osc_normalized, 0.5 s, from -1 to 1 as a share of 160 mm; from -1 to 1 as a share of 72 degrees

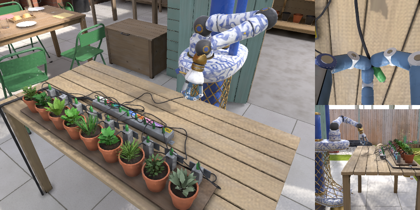R 426 142 92, 31 -5 -95, -87 38 -30, 2, tips 0 -2 132, 11 7 132, -9 6 132. Base. Camera 1261 596 736, -64 -50 -58, -60 80 -1

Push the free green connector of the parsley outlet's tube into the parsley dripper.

[0.290, -0.801, 0.174, -0.127, -0.178, 0.160, 1.00, 0.000, 0.007, -0.006, -0.007, -0.006, -0.007, 0.007, -0.007, -0.007, 0.000, 0.000, 0.000]
